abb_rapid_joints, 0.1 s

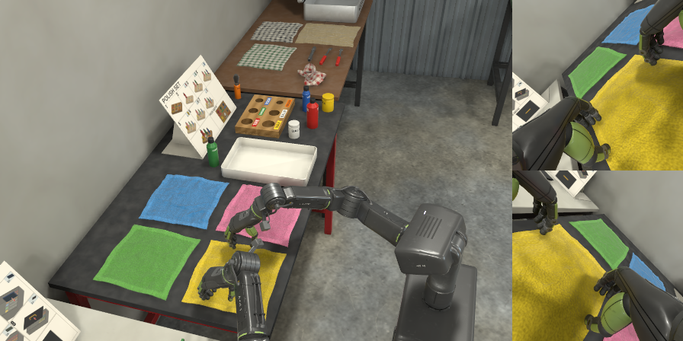R joints 84 35 -61 83 -115 81 -154, 611 -168 43, 0 0 -100, 96 29 0, 45, tips 15 17 124, 21 77 125, 4 77 125, -12 77 122, -27 80 109. L joints 95 20 -78 82 63 -82 54, 595 35 44, 0 0 -100, -99 12 0, 44, tips 15 -17 124, 21 -76 126, 4 -77 125, -12 -78 122, -27 -79 109. Torso joints 219. Base. Camera 101 821 1206, 32 -72 -61, -93 -36 -6
T_ROB_R: MoveAbsJ [84.5,35.2,-61.5,83.1,-114.9,81.1,-154.4], vmax, fine, tool0;
T_ROB_R: g_MoveTo 45.0;
T_ROB_R: Set_thumb [15.1,16.7,124.3];
T_ROB_R: Set_index [21.0,76.8,125.5];
T_ROB_R: Set_middle [4.0,76.6,125.0];
T_ROB_R: Set_ring [-12.4,77.2,121.8];
T_ROB_R: Set_little [-27.5,79.5,109.0];
T_ROB_L: MoveAbsJ [95.2,19.7,-78.4,82.0,62.6,-82.1,54.5], vmax, fine, tool0;
T_ROB_L: g_MoveTo 44.1;
T_ROB_L: Set_thumb [15.2,-17.4,124.2];
T_ROB_L: Set_index [21.0,-76.4,125.6];
T_ROB_L: Set_middle [4.1,-76.6,124.9];
T_ROB_L: Set_ring [-12.4,-77.5,121.7];
T_ROB_L: Set_little [-27.3,-79.4,109.1];
Set_torso [219.1];
Set_base [0.0,0.0,0.0];

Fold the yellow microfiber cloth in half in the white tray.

T_ROB_R: MoveAbsJ [84.1,35.4,-61.6,83.4,-115.1,80.8,-154.2], vmax, fine, tool0;
T_ROB_R: g_MoveTo 45.4;
T_ROB_R: Set_thumb [15.2,16.4,124.3];
T_ROB_R: Set_index [21.0,77.0,125.5];
T_ROB_R: Set_middle [4.1,77.6,125.3];
T_ROB_R: Set_ring [-12.5,77.0,121.8];
T_ROB_L: MoveAbsJ [94.8,19.8,-78.5,82.4,62.3,-81.9,54.7], vmax, fine, tool0;
T_ROB_L: g_MoveTo 44.2;
T_ROB_L: Set_thumb [15.3,-16.9,124.2];
T_ROB_L: Set_index [20.9,-77.4,125.3];
T_ROB_L: Set_middle [4.1,-76.8,125.0];
T_ROB_L: Set_ring [-12.4,-77.7,121.6];
T_ROB_L: Set_little [-27.3,-80.2,108.7];
